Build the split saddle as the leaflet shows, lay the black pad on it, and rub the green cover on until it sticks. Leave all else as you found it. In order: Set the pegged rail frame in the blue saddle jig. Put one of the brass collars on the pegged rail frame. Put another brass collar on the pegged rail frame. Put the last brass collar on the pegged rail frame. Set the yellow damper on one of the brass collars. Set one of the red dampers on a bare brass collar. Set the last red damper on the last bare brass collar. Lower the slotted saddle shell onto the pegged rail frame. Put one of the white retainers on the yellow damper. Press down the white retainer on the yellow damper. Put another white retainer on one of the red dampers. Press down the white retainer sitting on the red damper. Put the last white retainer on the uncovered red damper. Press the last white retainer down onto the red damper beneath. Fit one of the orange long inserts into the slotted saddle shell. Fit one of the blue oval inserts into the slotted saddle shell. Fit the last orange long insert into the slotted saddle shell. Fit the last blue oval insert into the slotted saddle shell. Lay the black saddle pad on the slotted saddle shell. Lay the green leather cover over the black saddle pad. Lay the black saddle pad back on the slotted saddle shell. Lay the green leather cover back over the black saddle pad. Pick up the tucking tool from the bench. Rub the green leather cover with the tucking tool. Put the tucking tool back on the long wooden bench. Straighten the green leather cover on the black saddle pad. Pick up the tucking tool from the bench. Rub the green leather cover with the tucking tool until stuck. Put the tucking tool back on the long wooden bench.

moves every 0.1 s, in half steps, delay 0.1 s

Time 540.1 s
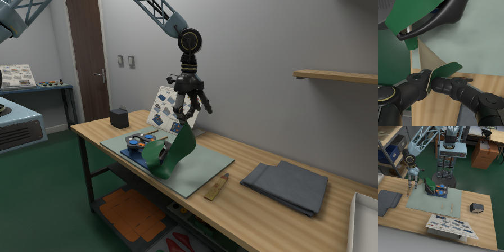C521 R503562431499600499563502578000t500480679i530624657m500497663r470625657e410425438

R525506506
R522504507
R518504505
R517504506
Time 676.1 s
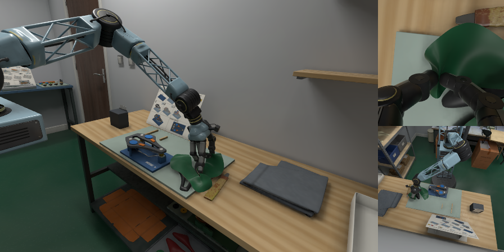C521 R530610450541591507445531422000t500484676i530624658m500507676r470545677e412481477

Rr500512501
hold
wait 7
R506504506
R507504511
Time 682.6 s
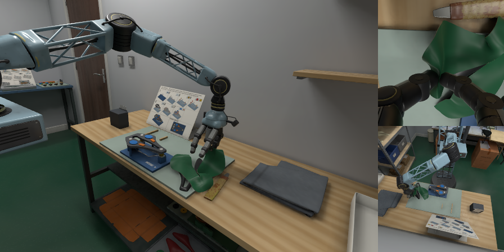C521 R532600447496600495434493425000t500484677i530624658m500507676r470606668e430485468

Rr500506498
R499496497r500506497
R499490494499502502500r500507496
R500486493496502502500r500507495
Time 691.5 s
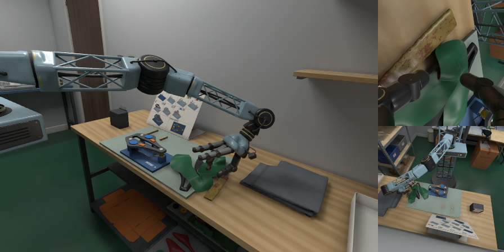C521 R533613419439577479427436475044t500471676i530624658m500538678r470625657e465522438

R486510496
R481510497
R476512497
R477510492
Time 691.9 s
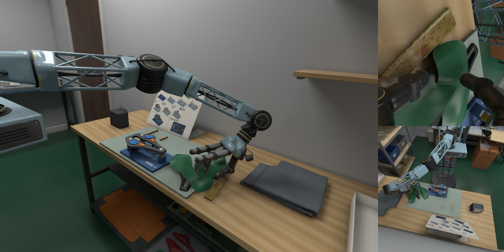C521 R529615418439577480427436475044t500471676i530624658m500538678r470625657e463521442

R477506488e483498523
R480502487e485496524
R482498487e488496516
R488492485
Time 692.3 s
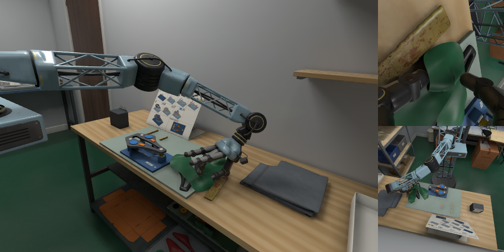C521 R525616416440577480427436475044t500471676i530624658m500538678r470625657e460520446

R491492487
R495492492
R496492495
R498494496
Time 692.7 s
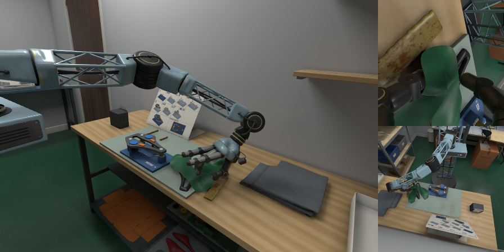C521 R523615413439577480427436475044t500471676i530624658m500538678r470625657e459518447

hold
hold
hold
Rt500510500m500493502
hold
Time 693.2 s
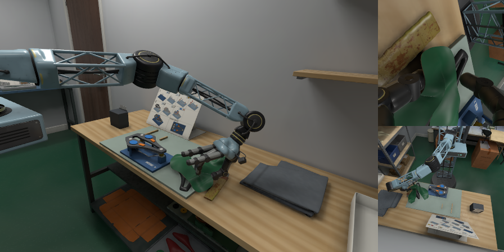C521 R523614413439577479427436475043t500471676i530624658m500538678r470625657e459518447

Rm500493502
Rm500491501
Rm500490500
Rm500489499
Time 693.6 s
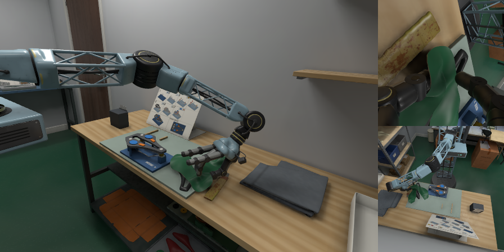C521 R523614413439577479427436475024t500480676i530624658m500528681r470625657e459518447

Rm500489499
Rm500489498
Rm500491498
hold
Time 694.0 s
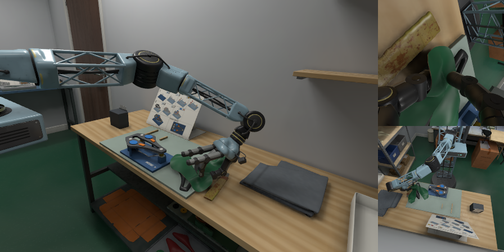C521 R523614413439577479427436475011t500481676i530624658m500515679r470625657e459518447

hold
Rt500506500m500487494
Rm500486493
Rm500488494
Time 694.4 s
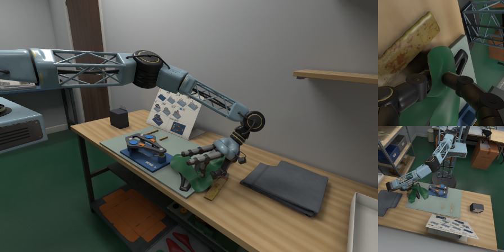C521 R523614413439577479427436475000t500483676i530624658m500506676r470625657e459518447

Rm500489494
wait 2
Rm500490494
Rt500505499
Rm500490494
Rm500490494
Rm500490494
hold
Rm500490494
R500494500497500498500
R502486501495500497500
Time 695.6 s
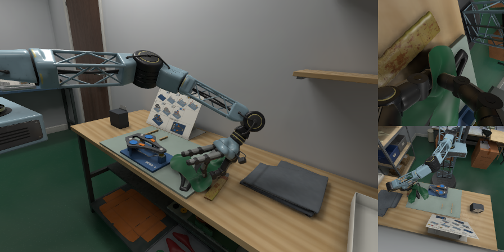C521 R523614413440577479427436476000t500482677i530624658m500504673r470625657e459518447

R501478503492500497500m500490494
R502472501490500496500
R503468499486498496500
R506462494484498495500
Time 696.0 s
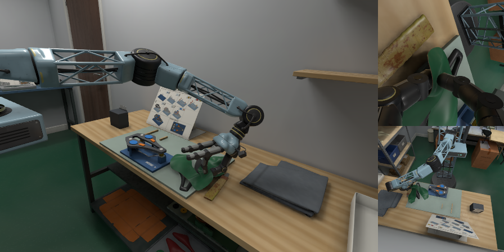C521 R524608413442577473425437480000t500482677i530624658m500504673r470625657e456516450

R511460486484496495500
R514460478483494494500
R516468475483492494500
R515476472484492495500
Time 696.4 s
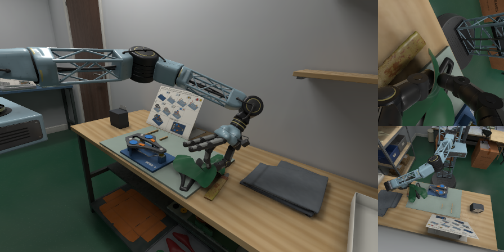C521 R526600409447576462423438485000t500482677i530624658m500504673r470625657e454514453

R515484472486494496500m500489494
R513488475489494495500e500514504
R510492480492494497500e494514506
R508494484494496498500
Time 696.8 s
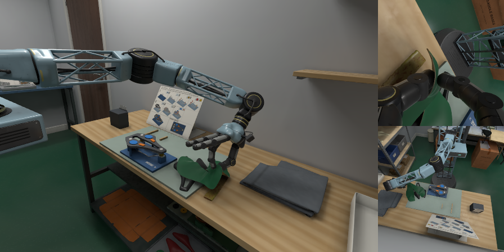C521 R529597403451574454422439486000t500482677i530624658m500504673r470625657e453516454

hold
hold
hold
R498500499
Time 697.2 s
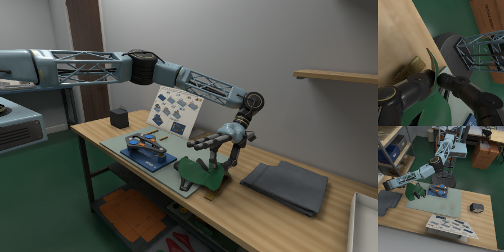C521 R530597402451573452422439486000t500482677i530624658m500504673r470625657e453517454

hold
hold
hold
R507498493498498499500
R515498484
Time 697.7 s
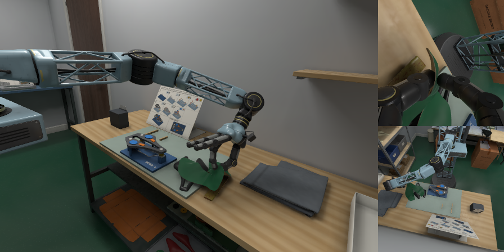C521 R531597401452573452422439486000t500482677i530624658m500504673r470625657e453517454

R518500478498496499500
R519500474498496499500
R522498473498494499500
R526498469498494499500
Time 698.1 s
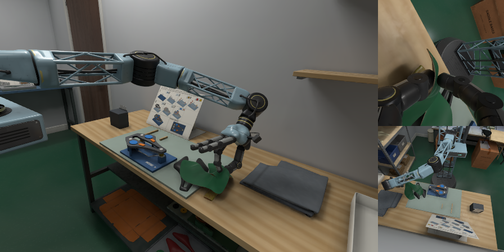C521 R535597396454573449422439484000t500482677i530624658m500504673r470625657e456518450

R531500465497492498500
R537500460497492498500
R543500459499490497500
R548502455499488497500
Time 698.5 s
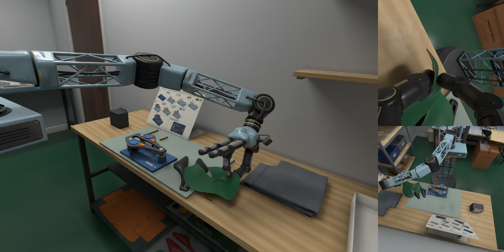C521 R543597388458572446422440481000t500482677i530624658m500504673r470625657e461519444

R549506456499488497500e522518465
R551508457499486497500
R554510456501486498500
R550512458504486498500
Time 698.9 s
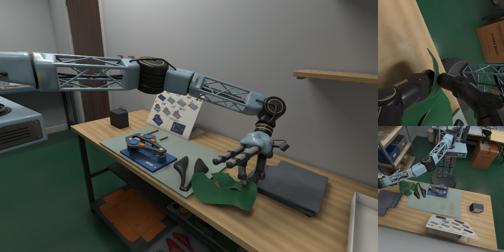C521 R554598378464573442424441473000t500482677i530624658m500504673r470625657e467523434

R546514461506488499500
R543514466506488499500
R539514468506488499500
R534512472506490499500
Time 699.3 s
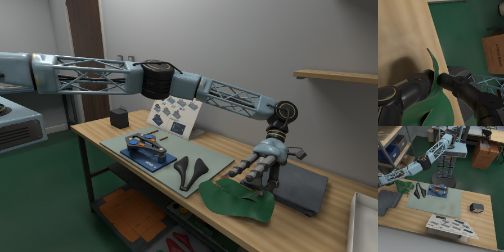C521 R564601371468575442427442465000t500482677i530624658m500504673r470625657e473525424

R528510478504492498500
R525510480503492499500
R520510484503492499500
R517508485503496499500
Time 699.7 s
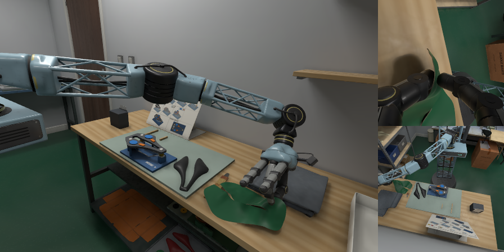C521 R569604366472576442429442459000t500482677i530624658m500504673r470625657e476527417

R510504492503498499500
hold
hold
hold
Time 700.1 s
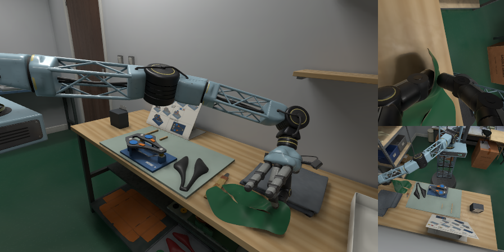C521 R571604365472577442429443458000t500482677i530624658m500504673r470625657e477527415

R501500498
R500504496
R498510492498498499500
R498514489496498500500
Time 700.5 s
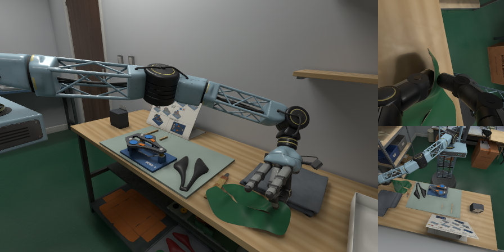C521 R571605364473577442429443458000t500482677i530624658m500504673r470625657e477527415

R498514489496498500500
R499518487497498498500
R501522491497498498500
R505528496
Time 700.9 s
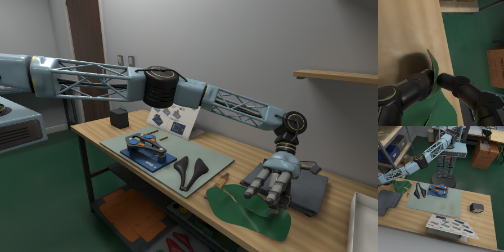C521 R571609362474575439430442459000t500482677i530624658m500504673r470625657e476530416

R510532499500498500500
R514530504504496500500
R519524512509496501500
R517518511511498502500
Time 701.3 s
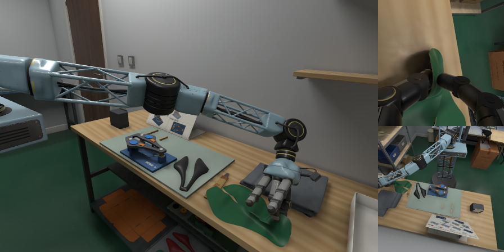C521 R574615363475576440431443456000t500482677i530624658m500504673r470625657e478535408

R514516511513498501500
R510510511512498500500
R507504507509500501500
R506504506507500500500
